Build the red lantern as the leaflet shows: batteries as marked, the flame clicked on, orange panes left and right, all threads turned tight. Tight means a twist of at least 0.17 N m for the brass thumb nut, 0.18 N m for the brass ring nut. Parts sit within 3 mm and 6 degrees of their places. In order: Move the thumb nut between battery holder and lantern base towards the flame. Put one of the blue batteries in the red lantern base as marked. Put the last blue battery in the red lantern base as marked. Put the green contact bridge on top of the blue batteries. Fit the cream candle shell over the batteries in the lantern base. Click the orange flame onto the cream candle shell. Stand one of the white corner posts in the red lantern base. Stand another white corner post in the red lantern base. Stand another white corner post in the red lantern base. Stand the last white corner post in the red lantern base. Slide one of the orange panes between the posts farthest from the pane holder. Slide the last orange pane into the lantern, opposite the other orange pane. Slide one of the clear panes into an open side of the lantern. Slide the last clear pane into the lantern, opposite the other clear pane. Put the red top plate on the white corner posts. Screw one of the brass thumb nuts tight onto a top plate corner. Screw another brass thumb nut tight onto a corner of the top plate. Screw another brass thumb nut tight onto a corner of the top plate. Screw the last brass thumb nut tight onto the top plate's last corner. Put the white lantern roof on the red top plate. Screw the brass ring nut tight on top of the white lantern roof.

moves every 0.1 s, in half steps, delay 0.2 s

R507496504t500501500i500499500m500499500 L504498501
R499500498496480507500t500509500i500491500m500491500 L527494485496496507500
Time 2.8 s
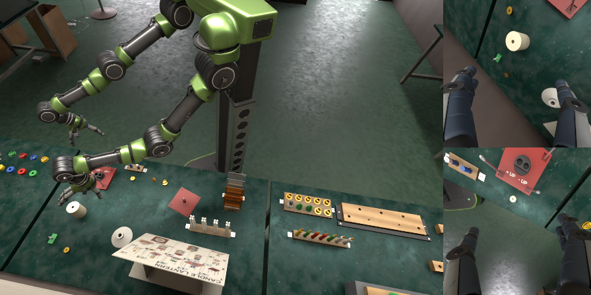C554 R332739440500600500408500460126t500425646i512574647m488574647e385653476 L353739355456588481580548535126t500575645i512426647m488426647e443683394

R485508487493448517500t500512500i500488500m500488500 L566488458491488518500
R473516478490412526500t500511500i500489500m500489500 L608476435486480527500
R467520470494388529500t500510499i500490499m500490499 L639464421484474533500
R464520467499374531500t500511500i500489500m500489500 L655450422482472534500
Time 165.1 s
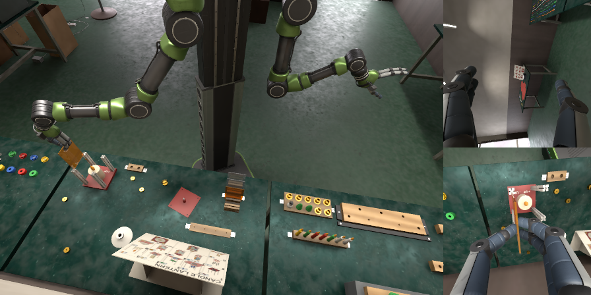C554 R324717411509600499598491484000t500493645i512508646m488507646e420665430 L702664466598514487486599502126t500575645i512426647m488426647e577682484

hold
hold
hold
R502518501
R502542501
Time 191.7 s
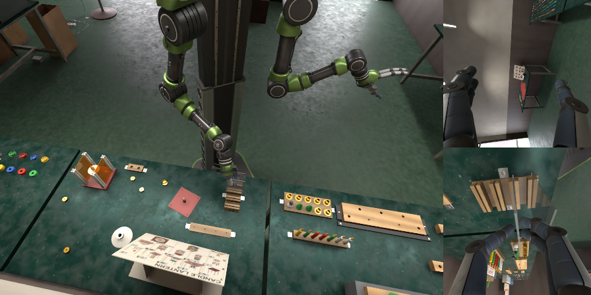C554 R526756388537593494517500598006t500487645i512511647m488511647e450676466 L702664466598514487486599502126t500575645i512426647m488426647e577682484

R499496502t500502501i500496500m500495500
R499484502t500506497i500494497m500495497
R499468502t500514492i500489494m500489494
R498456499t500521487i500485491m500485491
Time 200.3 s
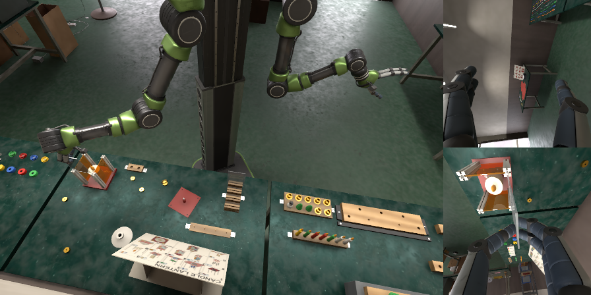C554 R336717394463593497487492401000t500492644i512506646m488506646e430669420 L702664466598514487486599502126t500575645i512426647m488426647e577682484

hold
hold
hold
hold
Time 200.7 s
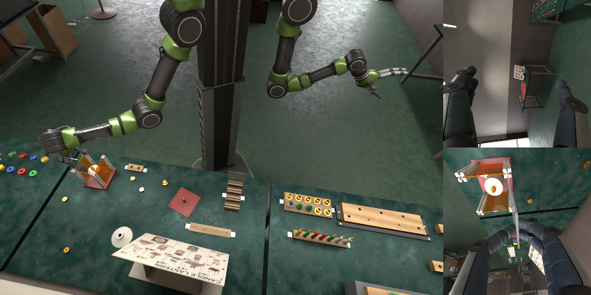C554 R336719394463593497487492401000t500492644i512506646m488506646e430669420 L702664466598514487486599502126t500575645i512426647m488426647e577682484

R502518507
R504542509
R504572509
R502594507
R503612505
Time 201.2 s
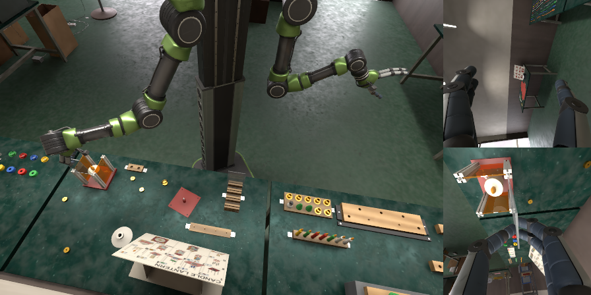C554 R336722395463593497487492401000t500492644i512506646m488506646e431669420 L702664466598514487486599502126t500575645i512426647m488426647e577682484

R501620502
R501612502
R501594502
R503572503
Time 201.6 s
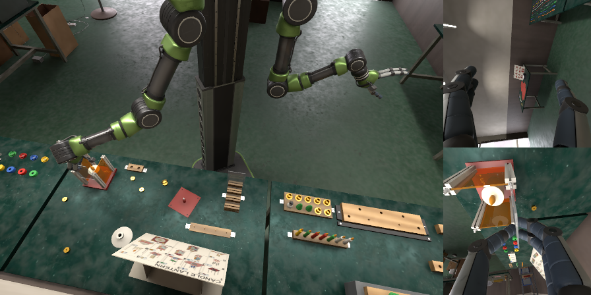C554 R336736395463593498487492401000t500492644i512506646m488506646e429668419 L702664466598514487486599502126t500575645i512426647m488426647e577682484

R503552503
R503532503
hold
hold
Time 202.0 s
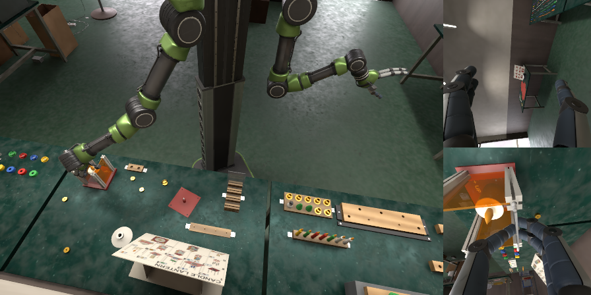C554 R336752396462593497487492401000t500492644i512506646m488506646e425665417 L702664466598514487486599502126t500575645i512426647m488426647e577682484

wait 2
Rt500513494i500487493m500488494
Rt500504498i500496498m500496498
Rt500499500i500501500m500501500
Rt500498500i500502500m500502500
Rt500497500i500503500m500503500
Rt500496500i500504500m500504500
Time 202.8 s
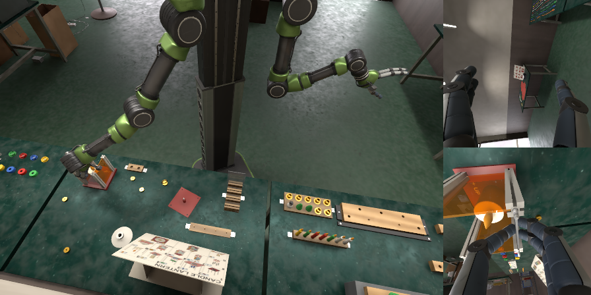C554 R336754396462593497487492401000t500491644i512507647m488507646e424664417 L702664466598514487486599502126t500575645i512426647m488426647e577682484

Rt500494500i500507500m500507500
Rt500496501
Ri500504500
hold
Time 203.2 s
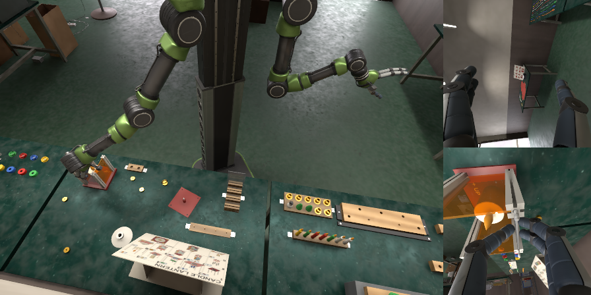C554 R336754396463593497487492401007t500486645i512511647m488511646e424664417 L702664466598514487486599502126t500575645i512426647m488426647e577682484

R502496501
R502482501
R502468501
R504450499
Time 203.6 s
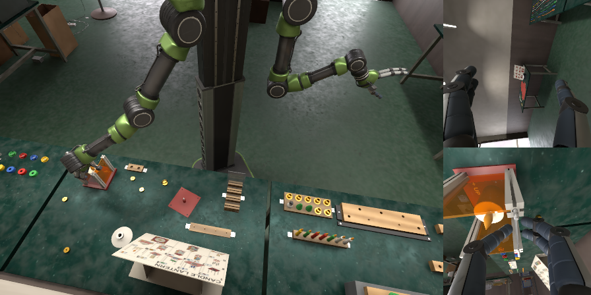C554 R336754395462593497487492401014t500484645i512515647m488515646e424664417 L702664466598514487486599502126t500575645i512426647m488426647e577682484

R512436495500496500500
R541422479505488497500
R576418459509476492500
R613434439512464487500
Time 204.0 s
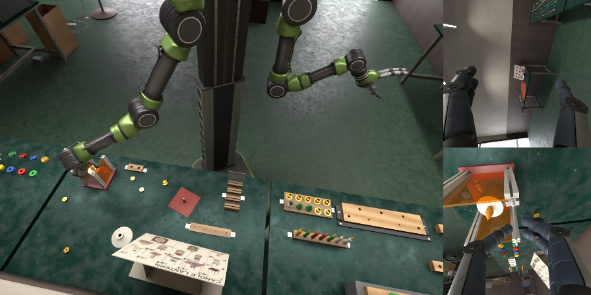C554 R337746395463593497488492401014t500484645i512515647m488515646e427667418 L702664466598514487486599502126t500575645i512426647m488426647e577682484

R641456428515454484500
R659478425516446482500
R666494427516442482500
R669502434516440482500
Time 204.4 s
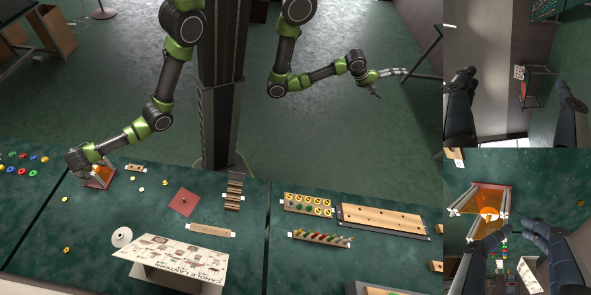C554 R354737385469595497507499400014t500484645i512515647m488515646e440673420 L702664466598514487486599502126t500575645i512426647m488426647e577682484

R671506439514438481500
R674508445512436480500
R678508453509434482500
R679508462507432481500
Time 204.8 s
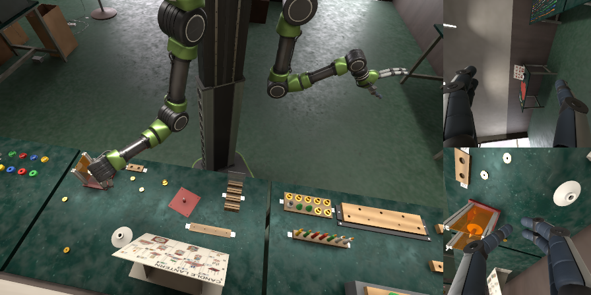C554 R381737374480598497539505408014t500484645i512515647m488515646e455678424 L702664466598514487486599502126t500575645i512426647m488426647e577682484

R681508470507430481500
R681508479505426481500
R682508487503424482500
R682510496501420482500
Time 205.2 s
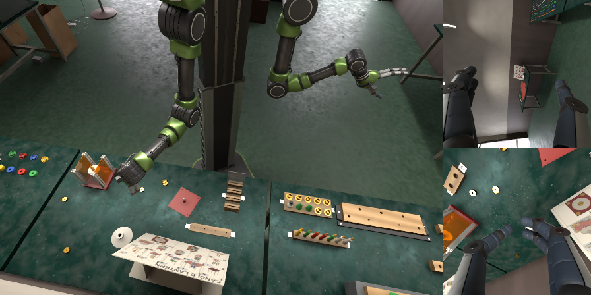C554 R406738368489599496566504425014t500484645i512515647m488515646e467681432 L702664466598514487486599502126t500575645i512426647m488426647e577682484

R682510504499418481500
R681510514497416480500
R681510520495412482500
R681508531490410483500
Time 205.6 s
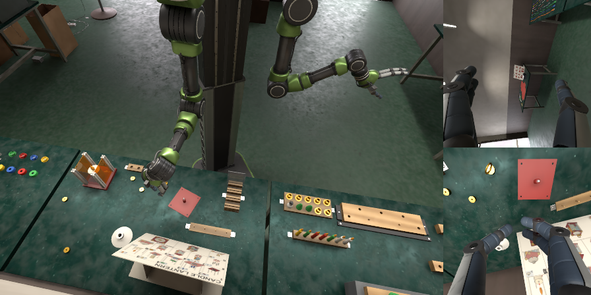C554 R435739367500600496591498459014t500484645i512515647m488515646e474682445 L702664466598514487486599502126t500575645i512426647m488426647e577682484

R678508538488406482500
R678508548485404481500
R675510556483400481500
R671510563478398481500
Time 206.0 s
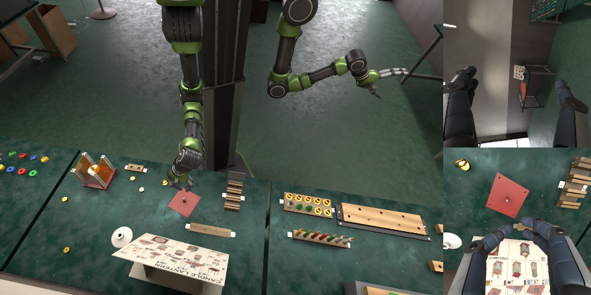C554 R467741371512599495599489512014t500484645i512515647m488515646e472681460 L703664466598514487486599502126t500575645i512426647m488426647e577682484

R670510569476396483500
R667510577474396482500
R664510582472396482500
R656510586469400483500
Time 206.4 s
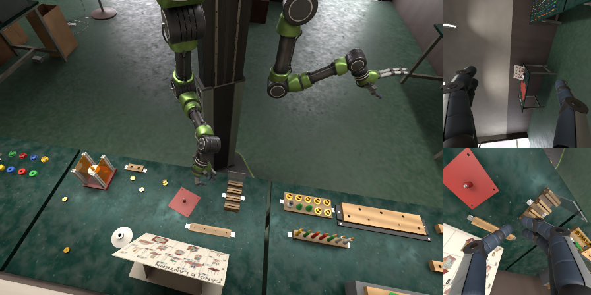C554 R491742379521598494581486557014t500484645i512515647m488515646e461677472 L703664466598514487486599502126t500575645i512426647m488426647e577682484

R644512585469408483500
R617520573475428485500
R586526556482448489500
R552524536490470493500
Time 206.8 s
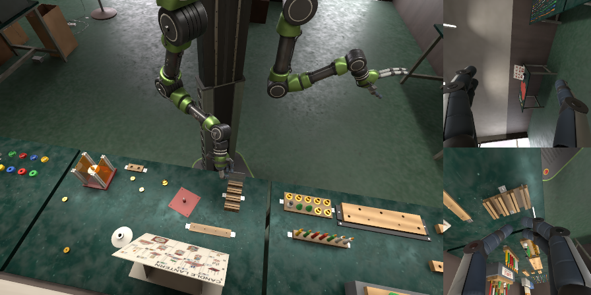C554 R519743393532594493533495594014t500484645i512515647m488515646e445674471 L702664466598514487486599502126t500575645i512426647m488426647e577682484

hold
R510506509499494498500
hold
hold
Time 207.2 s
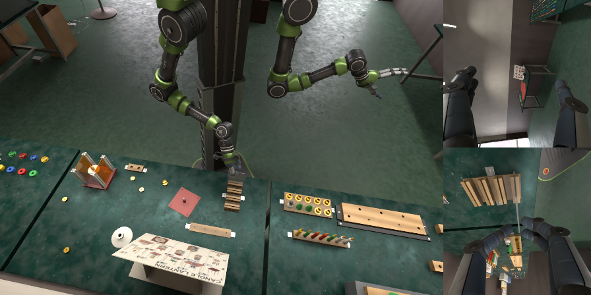C554 R527747399536593494516500599014t500484645i512515647m488515646e439673464 L702664466598514487486599502126t500575645i512426647m488426647e577682484

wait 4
R496502499
hold
hold
R498500499
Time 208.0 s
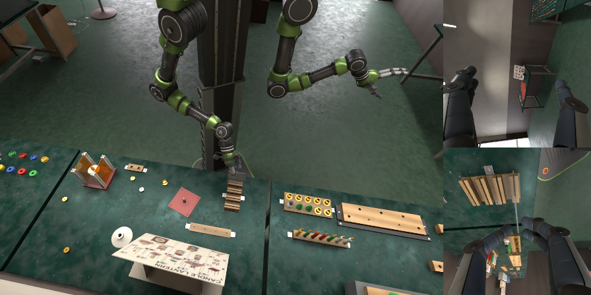C554 R528747399537593494516500599014t500484645i512515647m488515646e439673465 L702664466598514487486599502126t500575645i512426647m488426647e577682484

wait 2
R500512500500502500500
R502526501500504500500
R502536501
R499538502
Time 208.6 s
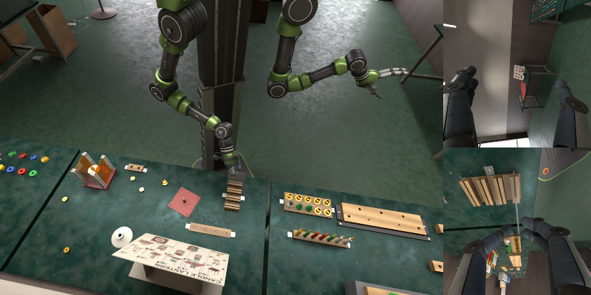C554 R527747399537593494516500599014t500484645i512515647m488515646e440673465 L702664466598514487486599502126t500575645i512426647m488426647e577682484

R499534502
R499530502
R499520502
hold
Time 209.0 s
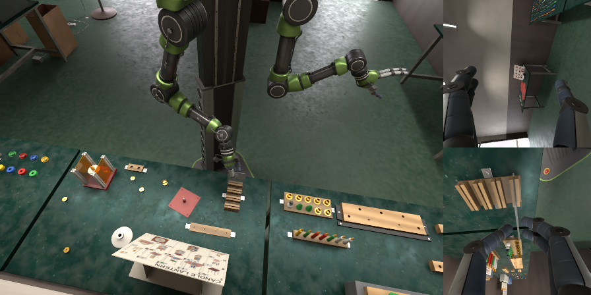C554 R528753399537593494517500599014t500484645i512515647m488515646e441674463 L702664466598514487486599502126t500575645i512426647m488426647e577682484

R498504499
R498502499
hold
hold
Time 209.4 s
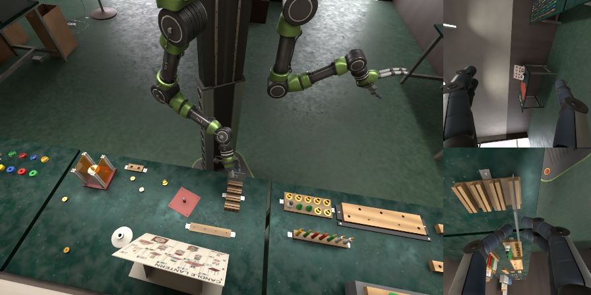C554 R528756399537593493517500598014t500484645i512515647m488515646e441675463 L702664466598514487486599502126t500575645i512426647m488426647e577682484

Rt500504500i500496500m500496500
Rt500505500i500495500
Rt500505500i500495500m500496500
Rt500505500i500495500m500496500
Rt500505500i500495500m500496500
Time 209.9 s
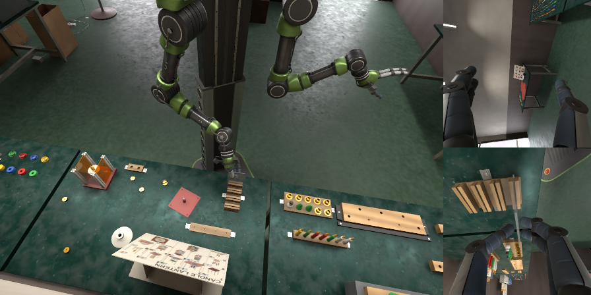C554 R528756399537593493517500598007t500488646i512512647m488512646e442675463 L702664466598514487486599502126t500575645i512426647m488426647e577682484

Rt500505500i500495500m500496500
R499496502t500501500i500499500m500495500
R499484502t500502499i500498499m500499500
R499468502t500509495i500492496m500494497
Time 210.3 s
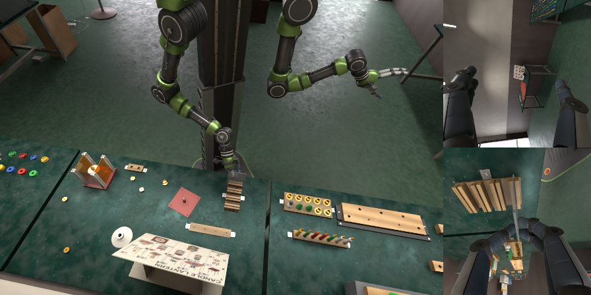C554 R528756399537593493517500598001t500491646i512509647m488509647e442675463 L702664466598514487486599502126t500575645i512426647m488426647e577682484

R498456499t500517491i500486494m500489495
R500450500t500522488i500483492m500485492
R500448500t500520489i500483492
R500448500
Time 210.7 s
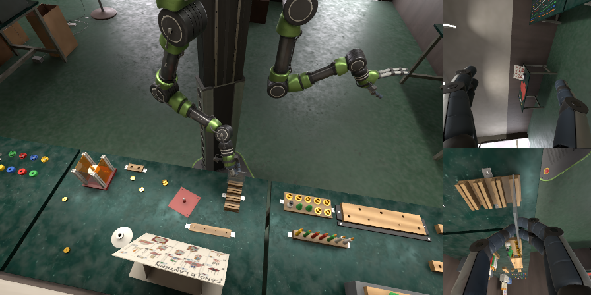C554 R528752399537593493517500599000t500492645i512508647m488508646e441674463 L702664466598514487486599502126t500575645i512426647m488426647e577682484

R498448501m500485493
R492448498502504501500
R474450482506514502500
R450454463512530503500
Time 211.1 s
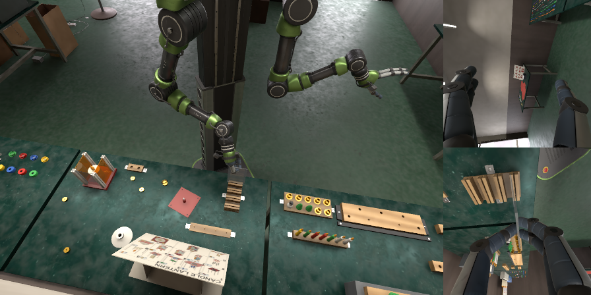C554 R528743399537593493517500598000t500493645i512507647m488508646e439673464 L702664466598514487486599502126t500575645i512426647m488426647e577682484

R417462441519550505500
R389468423524568509500
R369472413526580512500
R355474411528586512500
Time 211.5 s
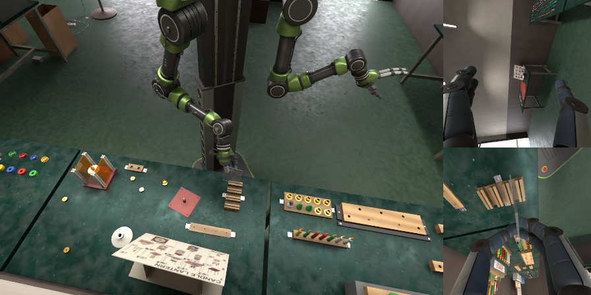C554 R519736392534594494534494594000t500493645i512507647m488508646e442673469 L702664466598514487486599502126t500575645i512426647m488426647e577682484

R347474415525590513500
R342474420525590513500
R340474427521590514500
R336474433518588516500
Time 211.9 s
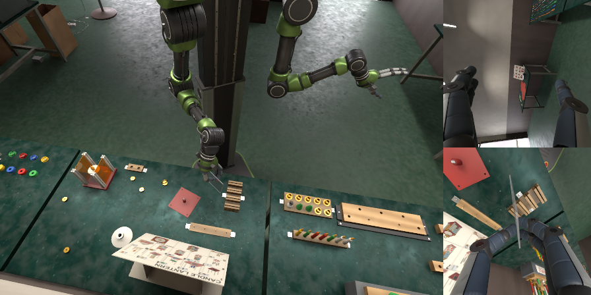C554 R500733380527596494568486572000t500493645i512507647m488508646e458676473 L703664467598514487486599502126t500575645i512426647m488426647e577682484

R332474442516586517500
R329474449514584516500
R326474461512582516500
R325474471510580517500
